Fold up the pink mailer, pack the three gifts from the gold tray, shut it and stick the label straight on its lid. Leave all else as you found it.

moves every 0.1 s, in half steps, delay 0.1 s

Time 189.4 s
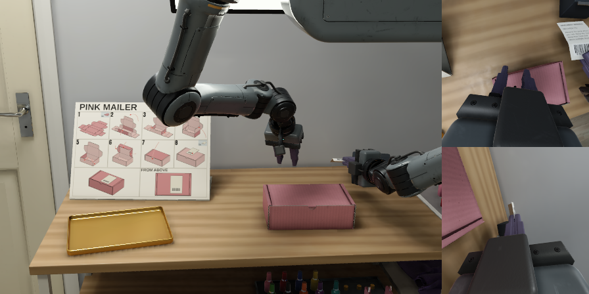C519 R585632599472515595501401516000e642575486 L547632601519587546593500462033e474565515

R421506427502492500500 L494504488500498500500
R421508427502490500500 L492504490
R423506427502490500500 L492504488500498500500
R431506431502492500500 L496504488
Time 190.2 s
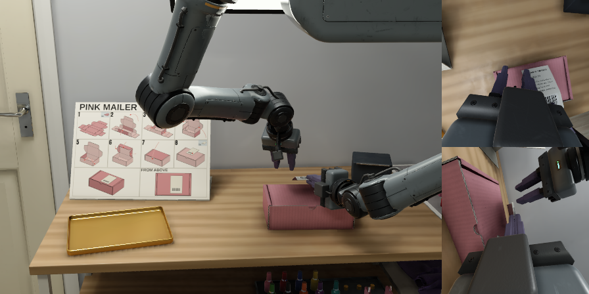C519 R558634574463513592500401514000e631575476 L544634597518587547593500464033e471565512

R502500502
L500500500
hold
R500502500 L502500500
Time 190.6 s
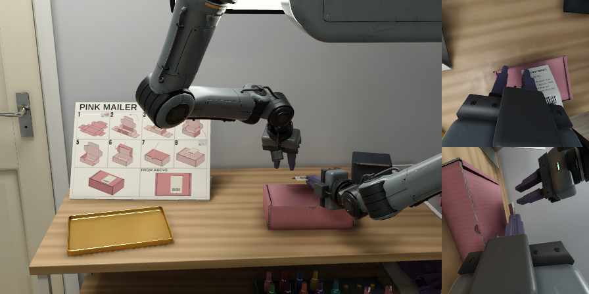C519 R559634574463513592500401514000e631575476 L545634597518587547593500464033e471565512

R498512500 L512504500
R498524498 L522510498
R500532496496500500500 L532516496
R500536492490500500500 L536522494
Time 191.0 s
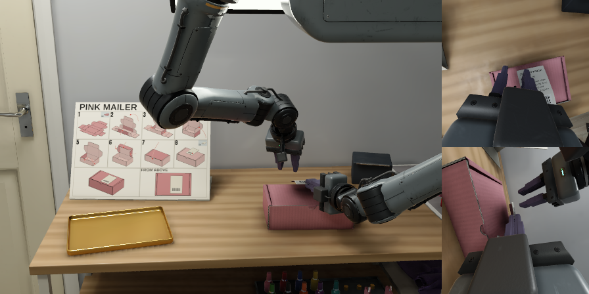C519 R558640573463515592500401516000e629575477 L550637596518587547593500464033e474566513

R500532490486500500500 L538524494
R500528490486500500500 L536524494
R502518494490500500500 L534526494
L532530494
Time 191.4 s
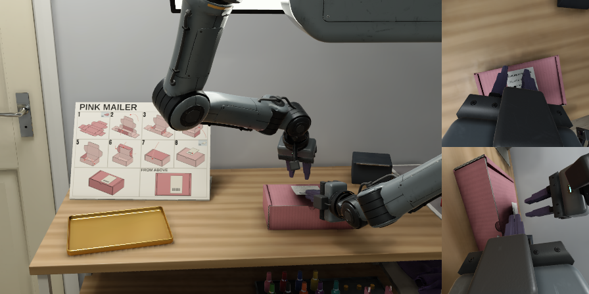C519 R558645572463522590500403524000e628575477 L557642595518587547593500464033e481568515

L520534496
L506532498
L498520500
R498500500500500500514
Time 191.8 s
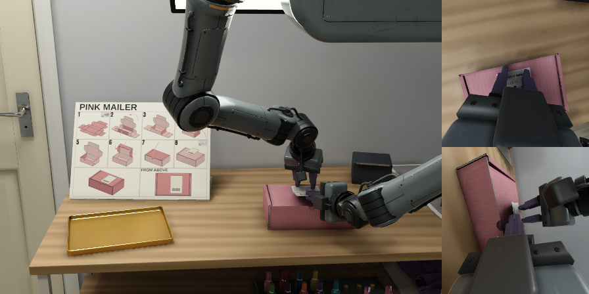C519 R559645572463523590500403524000e628575477 L560647595518586547593500464032e484568516

R498500498
hold
hold
hold
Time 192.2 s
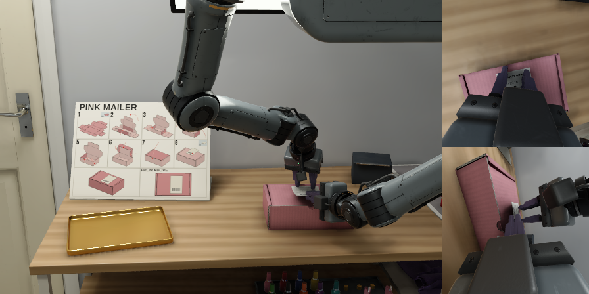C519 R558645572463523590500403524010e628575476 L560647595518587547593500464033e484568516

hold
R500500496
R512494480
R527486458500500500511
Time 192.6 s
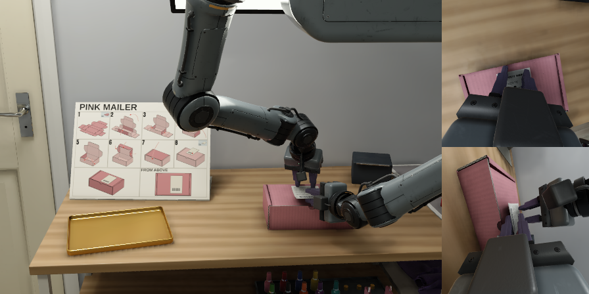C519 R559644570463523590500403524014e630575475 L560647595518587547593500464032e484568516

R547476447496500500500
R565468449490500500517 L500506498
R581462461486502500500 L500494484
R584462475482504504516 L500480468
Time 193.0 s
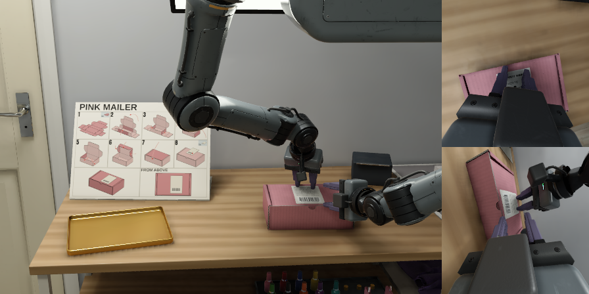C519 R573638559464529588500405531042e647570464 L560647594518587547593501464033e483568515

R574466487476510510500 L499486458e474498484
R562472497472516516511 L499504458
R548478503470524522500 L498516472
R542484505468530526511 L500522488
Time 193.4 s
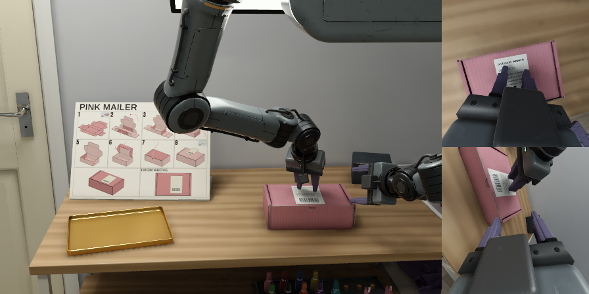C519 R588631558471546584519417552073e659564458 L560647585518587547593500464033e479568512

R538486508468532528500 L500516498
R540484509468532528511 L498508498
R540484507466532526500 L500494484
R538486506466530526506 L500478466
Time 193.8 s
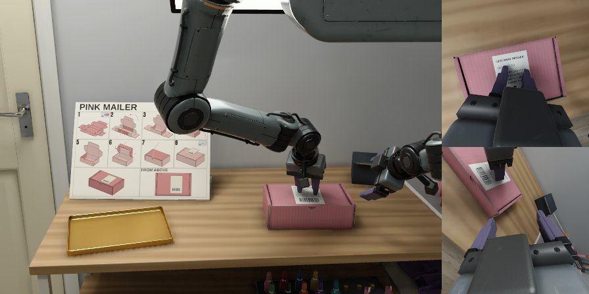C519 R597627560480562576548439563094e660561454 L560646583518587547593500464033e479568511

R530488504472526524500 L499482456
R526488504478522518500 L501502456
R514494502488512510500 L500520470
L500524490
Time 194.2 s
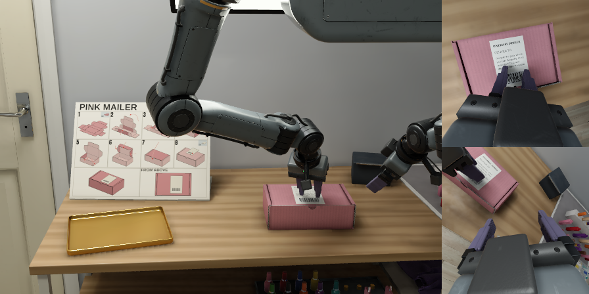C519 R601626560482570569563454563094e662560453 L560648575518587547593500464033e476568507

R500500502 L500516500
L500508500
hold
hold
L498486500
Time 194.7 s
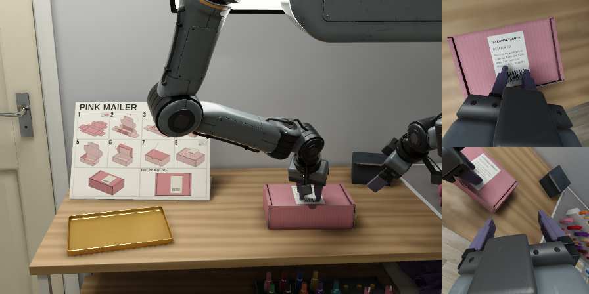C519 R601626560482569570563454563094e662560453 L560648575518586547593501464033e476569507

L494462498500500500510e478494500
L476446496e460486493
L456446489500500500524e446482483
L438454481e436476473
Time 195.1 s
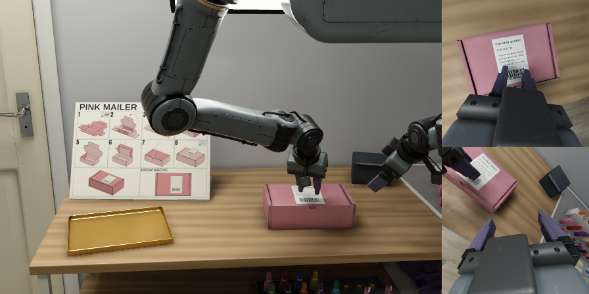C519 R601626560482569570562454563094e662561453 L556639575518586547593501464033e468566506

L426462479502500500534
L418466479
L418466477502500502520
L418466477
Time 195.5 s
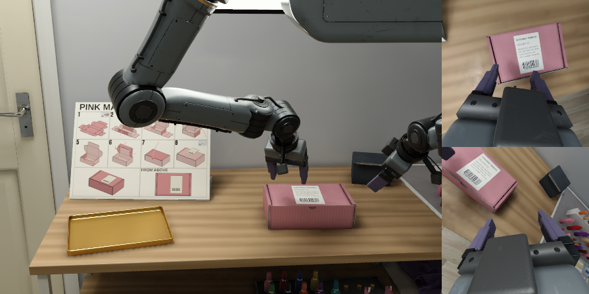C519 R601626560481569570562454563094e662561453 L539631570517586548593501464077e453558498

L420468479502500502510
L432474481e442448483
L450480485502500500500
L474488494
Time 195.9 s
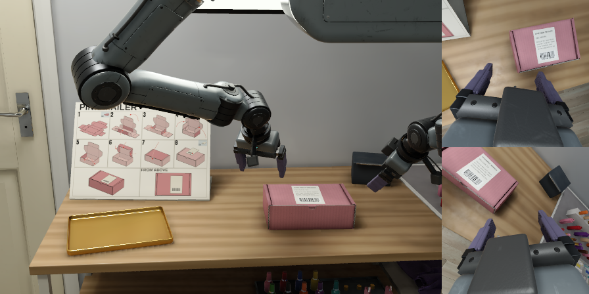C519 R601626560481569570562454563094e662561453 L523624565517586549593503463094e440547493

L492498498
hold
hold
hold
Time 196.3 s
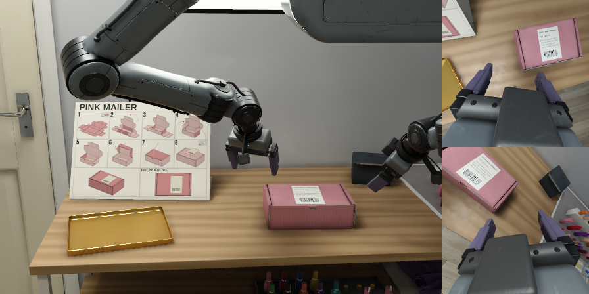C519 R601626560482569570562454563094e662561453 L521623564517585550593503464094e439546493

hold
hold
hold
hold
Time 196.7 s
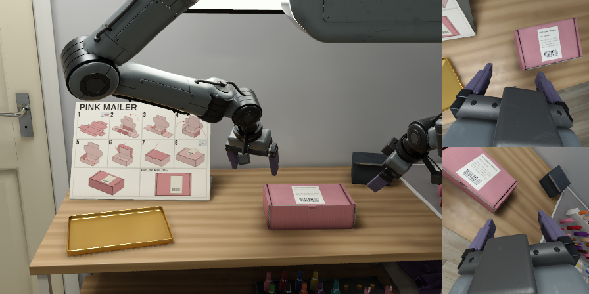C519 R601626560482569570562454563094e662561453 L521623564517585549593503464094e439546493

hold
hold
hold
hold
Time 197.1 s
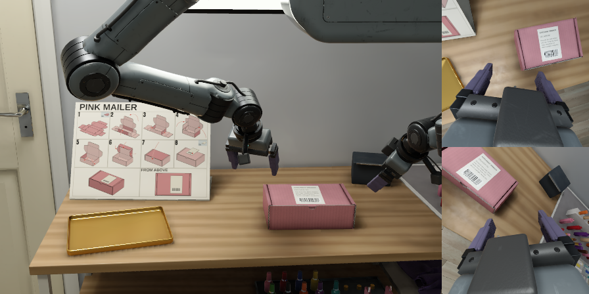C519 R601626560482569570562454563094e662561453 L521623565517585549593503464094e439546493

done
